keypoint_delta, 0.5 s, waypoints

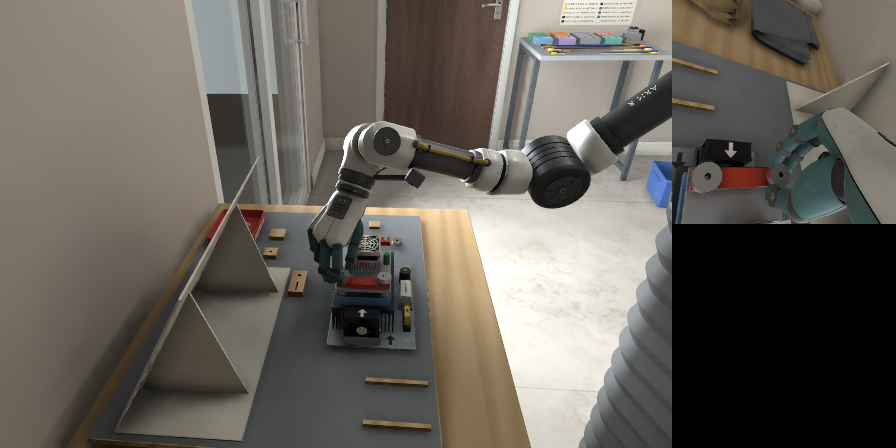R 0 513 682, 0 100 0, -57 0 -82, 18, tips 15 29 125, 24 62 125, 7 62 126, -10 40 66, -21 39 60. Base. Camera 1466, -1 52 85, 100 2 0

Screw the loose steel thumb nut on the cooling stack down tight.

R500500499500501473502501527t502515496i498494498m499494497r500500494l501500495 B500500500
